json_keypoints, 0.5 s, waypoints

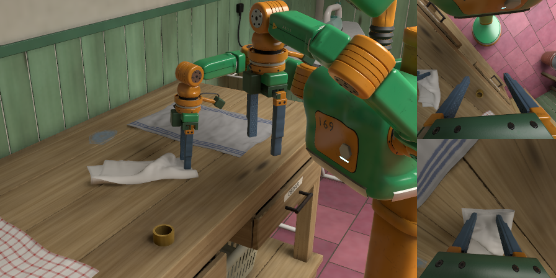R 309 -362 872, 7 0 -100, 18 98 2, 45. L 278 -28 1063, 0 0 -100, 0 100 0, 80. Camera 718 715 1451, -37 -83 -41, -92 40 0
{"right": {"points": [301.0, -362.7, 992.1, 303.1, -394.3, 871.8, 314.9, -330.4, 872.8]}, "left": {"points": [277.8, -28.5, 1183.3, 277.4, 21.6, 1063.3, 277.6, -78.4, 1063.2]}}

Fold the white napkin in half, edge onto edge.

{"right": {"points": [300.8, -362.5, 981.3, 302.9, -394.1, 861.0, 314.7, -330.1, 862.0]}, "left": {"points": [277.7, -28.3, 1183.3, 277.5, 21.7, 1063.3, 277.7, -78.3, 1063.3]}}
